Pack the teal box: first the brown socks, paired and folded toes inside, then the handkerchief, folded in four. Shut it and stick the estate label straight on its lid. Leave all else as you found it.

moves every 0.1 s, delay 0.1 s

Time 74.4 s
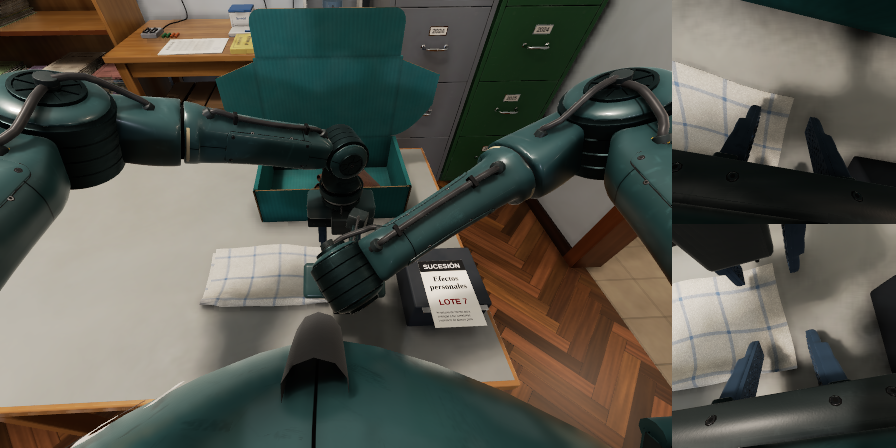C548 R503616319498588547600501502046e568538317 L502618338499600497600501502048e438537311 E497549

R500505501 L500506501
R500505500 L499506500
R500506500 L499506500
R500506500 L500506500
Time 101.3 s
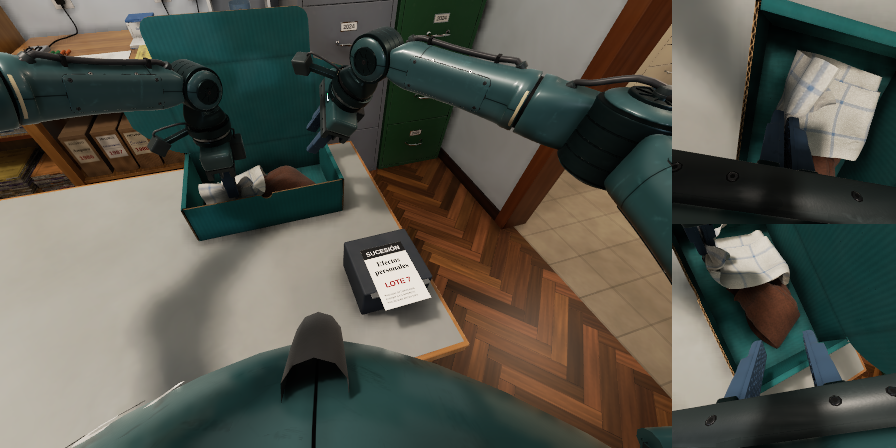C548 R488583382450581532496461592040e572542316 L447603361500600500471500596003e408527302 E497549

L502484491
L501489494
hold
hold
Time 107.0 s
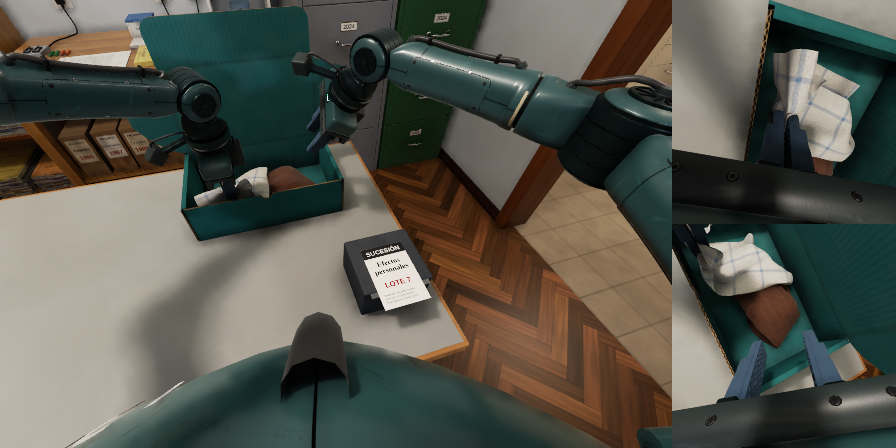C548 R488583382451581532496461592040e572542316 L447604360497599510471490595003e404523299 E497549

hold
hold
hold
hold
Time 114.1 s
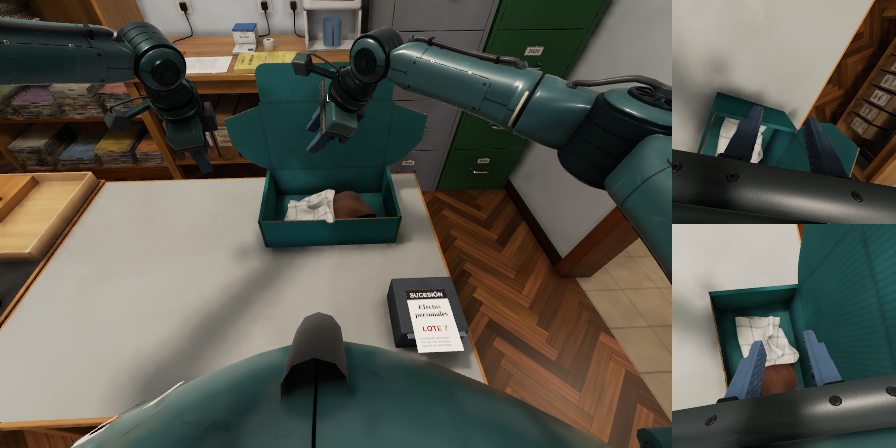C548 R488583382450581532496461592040e572542316 L436587370490594532474466590044e399515293 E497549

E500473
E500452
E500445
E500458
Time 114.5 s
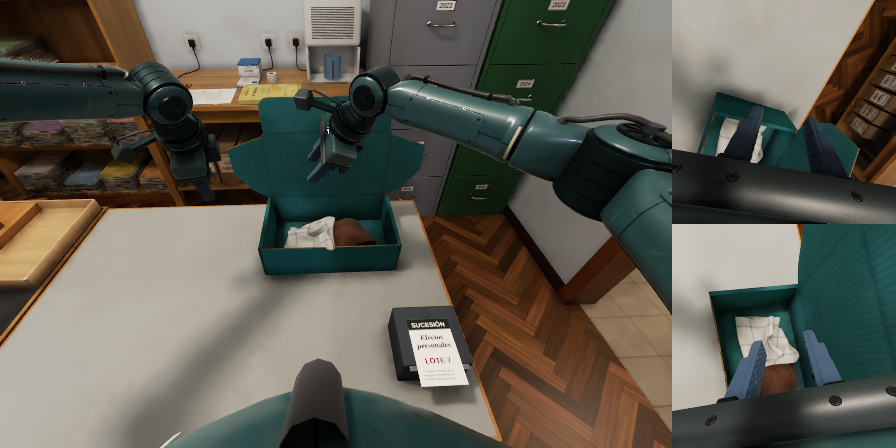C540 R488586380450581532496461592040e572545314 L436590368490594532474466590044e399518292 E497540

hold
hold
hold
hold
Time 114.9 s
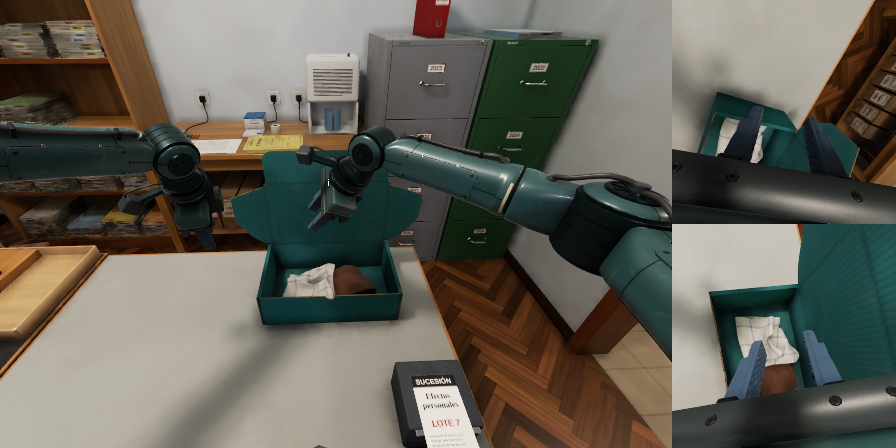C535 R488588379450581532496461592040e572546314 L436592367490594532474466590044e399520291 E497536

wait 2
R509485500502503494512 L503502499500507503500
R519471501505506488525 L506504497501513506500
R524461501507507485500 L507505496501517508500
R524463500506507484523 L507505496501517508500
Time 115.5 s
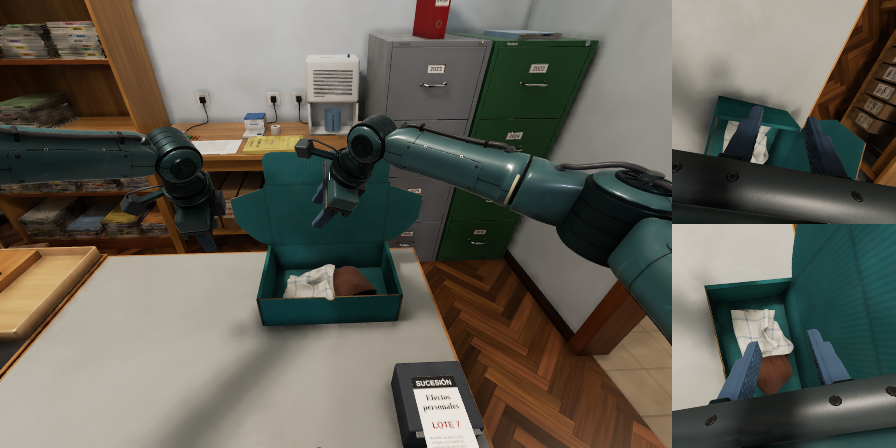C535 R492582379458583536496459591054e573541313 L437593367489594534483465592044e399520291 E497536

R523463501506508484500 L507506497501517508500
R522463501506507485518 L507506496501517508500
R521466505505506486500e493471496 L508505496501517508500e504496501
R518470511505506488500e488475497 L508505497501516508500
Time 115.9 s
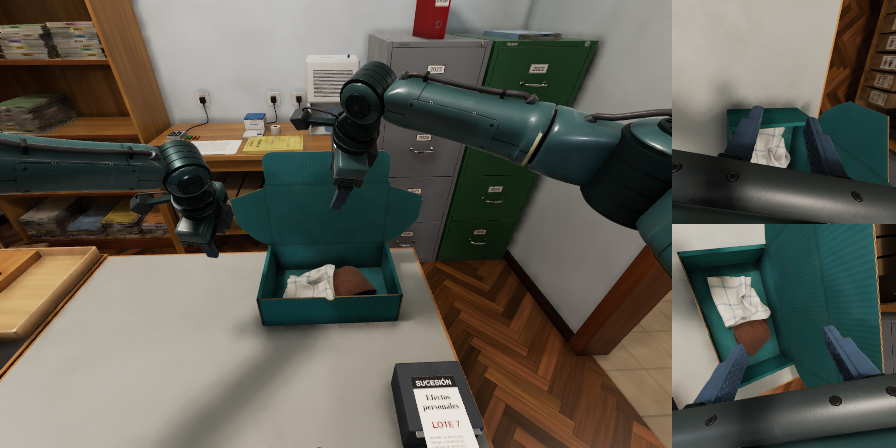C535 R501566380481586547496451587086e573528312 L440595365487592538510463592044e400520291 E497536

R511480523503505491500e479487500 L507505497500516508500
R505490534502503495500e472496503 L507505497500516508500e500505501
R500497541 L507505497501516507500e497509501
R497500542 L506505497501514507500e497508501
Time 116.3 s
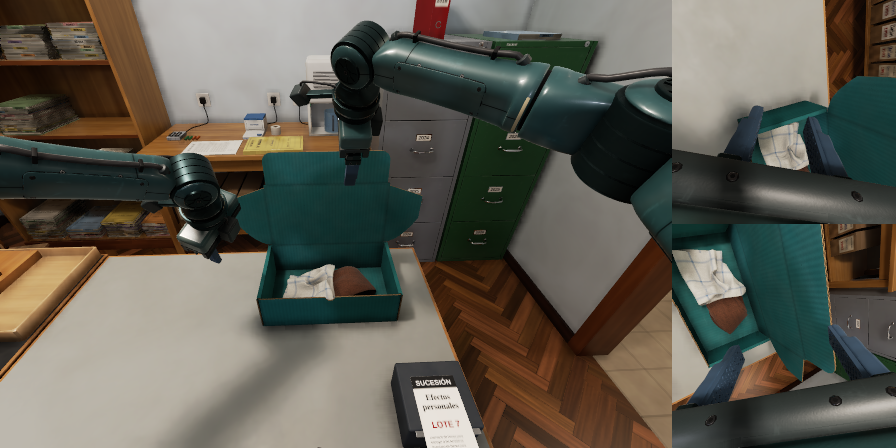C535 R507557390496585552495448585090e561522312 L444597364486590542539466586044e401520292 E497536

R497502533 L506504497501514507500e500503501
R498502517 L507504497501515507500e502499501
L508505497501516508500
L508505497501517508500
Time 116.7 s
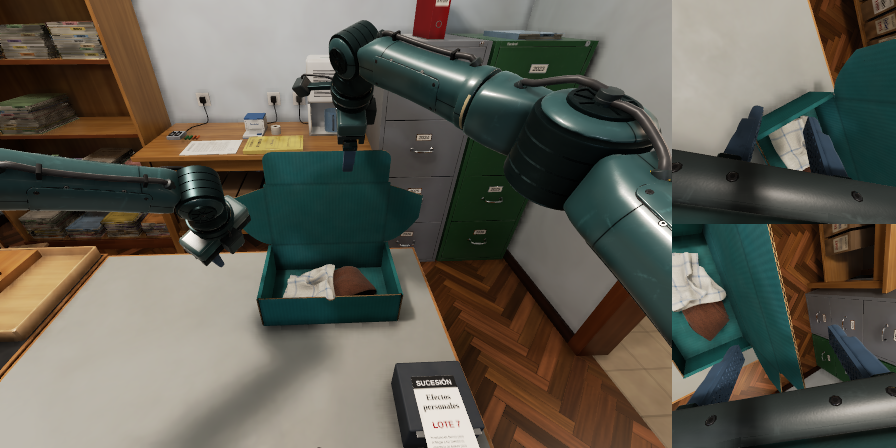C535 R506558401497586552495448585090e551524313 L446599363487588546557469576044e401521292 E497536

L508505497500517508500
L508506496500517508500
L508506496501517508500e498507501
L508505496501517508500e497509501
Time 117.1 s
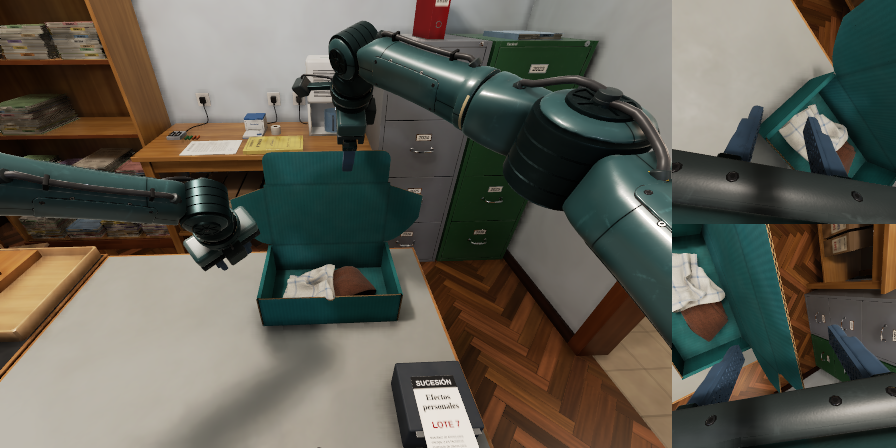C535 R506558401496585552495448585090e551524313 L450601361488586550579477557044e402522293 E497536

L507505497501516507500
L508505497501516507500
L508506496500517508500
L509505496501517508500
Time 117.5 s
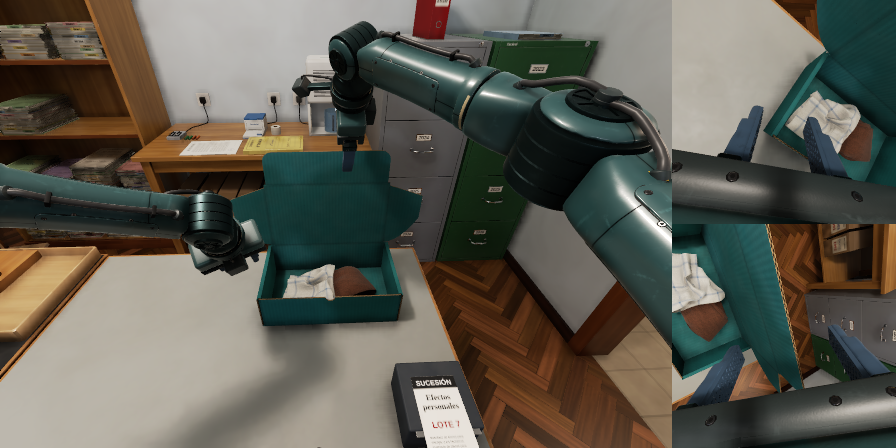C535 R506558401496585552495448585090e551524313 L453604360492584553592486536044e402523294 E497536

L508506497501516508500e498508501
L507507498501515507500e499510502
L505511501500513506500e501510503
L505516505500510504500
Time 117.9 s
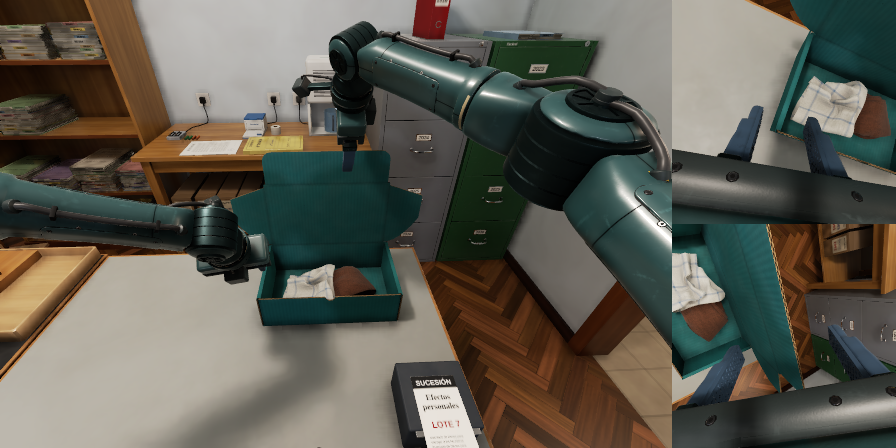C535 R506558401496585552495448585090e551524313 L456606359495583556599496514044e402526295 E497536

L503523509500506503500
L500527513
L499523511
L499512506
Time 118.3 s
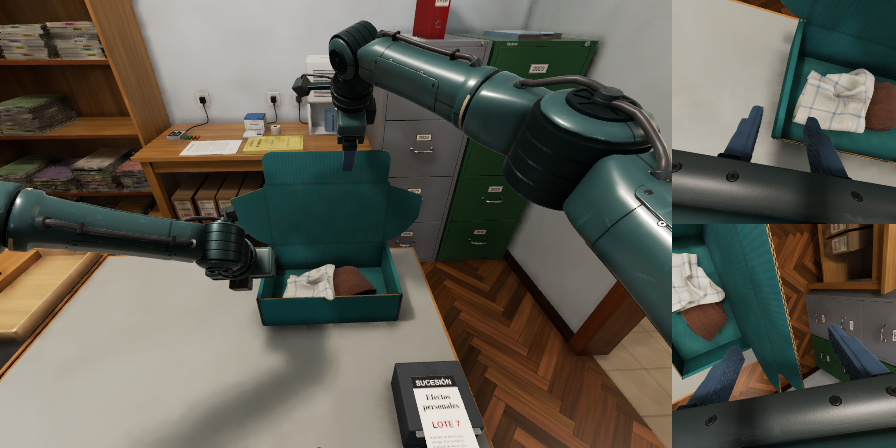C535 R506558401496585552495448585090e551524313 L457614362496583556600500506044e404530297 E497536

hold
hold
hold
R501513500 L500509504
